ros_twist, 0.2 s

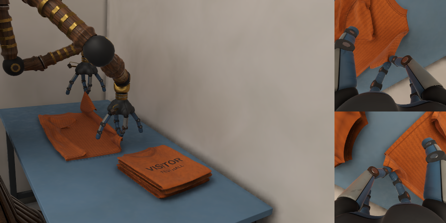R 544 -238 885, 0 0 -100, 0 100 0, 0, tips 0 -10 179, 116 0 177, 0 9 178, -115 0 177. L 546 258 981, 0 0 -100, -4 100 0, 0, tips 0 9 179, 116 0 177, -1 -10 179, -116 0 177. Base. Camera -124 -1631 1489, 53 79 -30, 84 -54 7

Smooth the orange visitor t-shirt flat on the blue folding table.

right_twist: {linear: {x: -0.002, y: -0.001, z: 0.000}, angular: {x: 0.00, y: 0.00, z: 0.00}}
right_gripper: {position: 0.000}
right_thumb: {thumb_x: 0.000, thumb_y: 0.000, thumb_z: 0.000}
right_index: {index_x: 0.000, index_y: 0.000, index_z: 0.000}
right_middle: {middle_x: 0.000, middle_y: 0.000, middle_z: 0.000}
right_ring: {ring_x: 0.000, ring_y: 0.000, ring_z: 0.000}
left_twist: {linear: {x: 0.000, y: 0.000, z: 0.000}, angular: {x: 0.00, y: -0.01, z: -0.03}}
left_gripper: {position: 0.000}
left_thumb: {thumb_x: 0.000, thumb_y: 0.000, thumb_z: 0.000}
left_index: {index_x: 0.000, index_y: 0.000, index_z: 0.000}
left_middle: {middle_x: 0.000, middle_y: 0.000, middle_z: 0.000}
left_ring: {ring_x: 0.000, ring_y: 0.000, ring_z: 0.000}
cmd_vel: {linear: {x: 0.000, y: 0.000}, angular: {z: 0.00}}
